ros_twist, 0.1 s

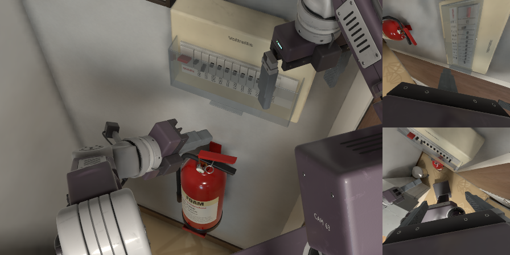R 299 -168 1616, 0 0 -100, 0 -100 0, 110. L 368 -32 1433, 24 -82 -52, 6 -52 85, 0. Camera -67 157 2241, 49 -18 -85, -36 -93 0

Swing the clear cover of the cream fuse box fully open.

right_twist: {linear: {x: 0.000, y: 0.000, z: 0.000}, angular: {x: 0.00, y: 0.00, z: 0.00}}
right_gripper: {position: 0.110}
left_twist: {linear: {x: 0.075, y: -0.072, z: -0.117}, angular: {x: -0.70, y: -0.12, z: 0.13}}
left_gripper: {position: 0.000}
